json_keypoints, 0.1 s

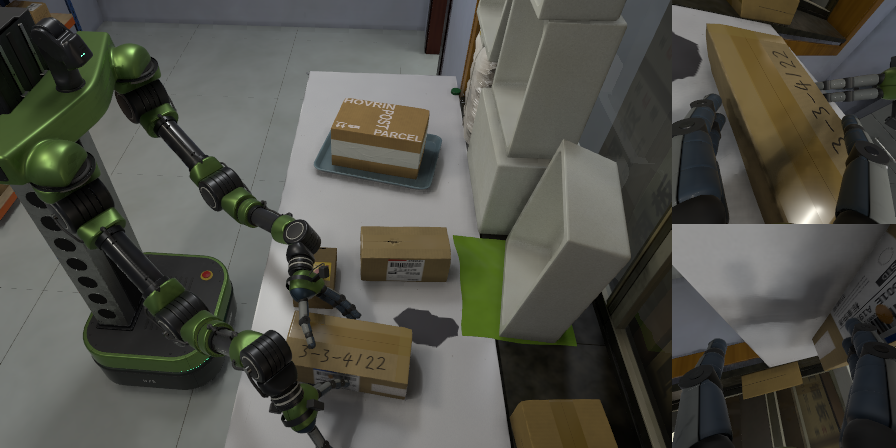R 737 -616 801, 60 16 -78, -3 98 18, 126, tips 0 -75 146, 12 73 147, -12 74 147. L 708 -420 837, 60 -67 -43, -59 -74 33, 126, tips 0 75 145, 12 -74 146, -12 -74 147. Camera 777 -1039 1845, -6 68 -73, 100 8 -1
{"right": {"points": [664.1, -635.1, 894.4, 739.0, -687.5, 787.7, 734.0, -543.8, 813.7], "thumb": [0.0, -74.9, 145.6], "index": [11.5, 73.4, 146.7], "middle": [-11.5, 73.8, 146.6]}, "left": {"points": [636.1, -339.3, 888.5, 665.4, -473.9, 861.1, 751.2, -366.1, 812.4], "thumb": [0.0, 75.2, 145.4], "index": [11.5, -74.5, 146.5], "middle": [-11.5, -74.1, 146.7]}}

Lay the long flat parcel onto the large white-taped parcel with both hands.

{"right": {"points": [665.5, -618.0, 888.9, 740.4, -670.4, 782.2, 735.5, -526.7, 808.2], "index": [11.5, 73.7, 146.6], "middle": [-11.5, 73.4, 146.8]}, "left": {"points": [634.0, -357.3, 884.1, 663.4, -491.9, 856.5, 749.0, -383.9, 808.1], "index": [11.5, -75.1, 145.9], "middle": [-11.5, -73.8, 146.6]}}
